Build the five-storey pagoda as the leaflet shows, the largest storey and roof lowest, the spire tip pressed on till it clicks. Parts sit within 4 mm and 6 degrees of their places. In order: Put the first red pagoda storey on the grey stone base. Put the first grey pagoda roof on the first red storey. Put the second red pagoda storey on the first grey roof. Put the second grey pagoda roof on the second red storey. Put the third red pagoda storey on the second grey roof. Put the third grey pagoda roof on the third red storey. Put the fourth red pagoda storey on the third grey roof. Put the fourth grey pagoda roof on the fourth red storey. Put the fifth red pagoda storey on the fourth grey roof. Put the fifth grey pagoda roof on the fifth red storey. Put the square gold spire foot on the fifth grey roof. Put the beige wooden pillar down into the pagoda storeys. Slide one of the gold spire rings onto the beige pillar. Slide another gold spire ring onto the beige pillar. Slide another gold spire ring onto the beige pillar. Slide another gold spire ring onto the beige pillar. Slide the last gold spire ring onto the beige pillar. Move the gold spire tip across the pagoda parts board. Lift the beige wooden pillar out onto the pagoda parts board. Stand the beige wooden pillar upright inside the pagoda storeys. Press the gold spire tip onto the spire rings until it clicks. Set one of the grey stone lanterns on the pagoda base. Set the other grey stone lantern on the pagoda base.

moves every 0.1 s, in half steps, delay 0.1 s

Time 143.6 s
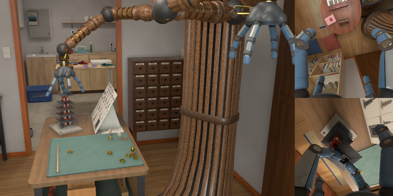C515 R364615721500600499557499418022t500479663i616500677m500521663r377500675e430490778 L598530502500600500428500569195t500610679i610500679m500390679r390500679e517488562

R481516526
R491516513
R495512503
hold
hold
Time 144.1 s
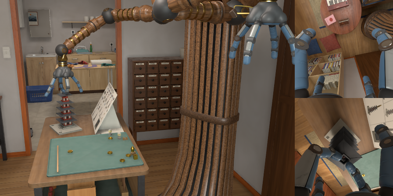C515 R360618727500600499558499419022t500479663i616500677m500521663r377500675e431493779 L598530502500600500428500569195t500610679i610500679m500390679r390500679e517488562

hold
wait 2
R496504500
R494504499
hold
hold
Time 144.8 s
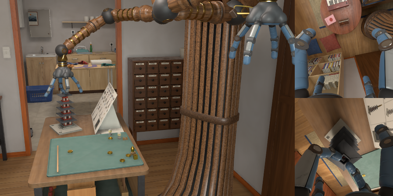C515 R360618727500600499558499419022t500479663i616500677m500521663r377500675e431493779 L598530502500600500428500569195t500610679i610500679m500390679r390500679e517488562

hold
R497504502
R498506504
R498510501
R497516499
R497516499502500499500
R496512500
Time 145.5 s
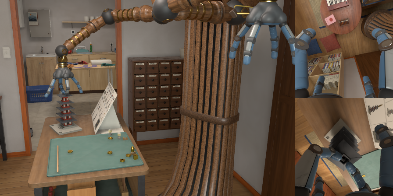C515 R360619727500600499558499419022t500479663i616500677m500521663r377500675e431494779 L598530502500600500428500569195t500610679i610500679m500390679r390500679e517488562

R496508500
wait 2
Rt500503498m500495497r497500498
Rt500500501m500499500r499500500
Rt500499500m500501500
Rt500498500m500502500r499500499
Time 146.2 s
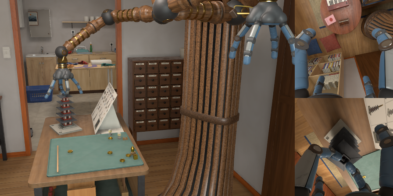C515 R360620727500600500558500419022t500479663i616500677m500521663r378500676e430495778 L598530502500600500428500569195t500610679i610500679m500390679r390500679e517488562

Rt500497500m500503500
Rt500497500i502500499m500504500
Ri508500496r493500496
Ri517500491r485500490
R497496499i517500490r483500488
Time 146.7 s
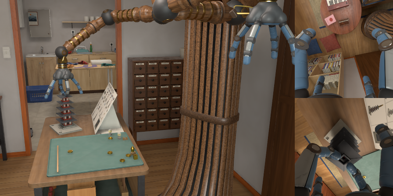C515 R360621728500600500558500419029t500475663i619500676m500525663r376500674e430495778 L598530502500600500428500569195t500610679i610500679m500390679r390500679e517489562

R497484499i516500489
R504478495i513500490r495500496
R512480485500502500500i510500492r495500495
R529490470i506500495r494500495e498472501
R545504455500504500500e499478498
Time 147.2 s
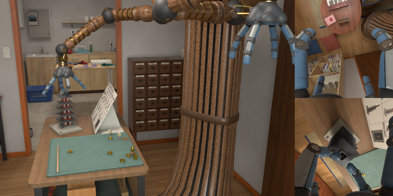C515 R362616725500600500557500418030t500475663i644500659m500525663r359500662e431490779 L598530502500600500428500569195t500610679i610500679m500390679r390500679e517488562

R557514441500506500500e497484495
R565516431499506498500i501500499r499500499e491492489
R570516428499506498500
R573520428499506498500
R573520428499506498500e482502476
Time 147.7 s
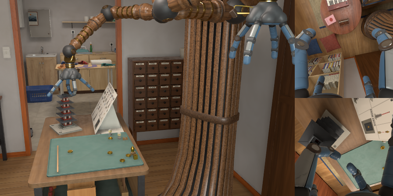C515 R378618709500600500553500415030t500475663i646500658m500525663r354500658e430488777 L598530502500600500428500569195t500610679i610500679m500390679r390500679e517488562

R573518428500506500500e477500467
R572520427500506500500e478510464
R573522428501504497500e479518466
R571524429501504497500e477526460
R571526429499506498500e479534459
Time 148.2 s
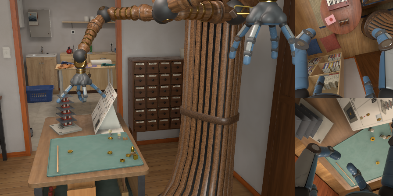C515 R400623689499600500548501412030t500475663i646500657m500525663r354500658e424491769 L598530502500600500428500569195t500610679i610500679m500390679r390500679e517488562

R571528429e480540456
R572530431500504500500e479542452
R572532431500504500500
R571532432499504498500
R571534432499504498500
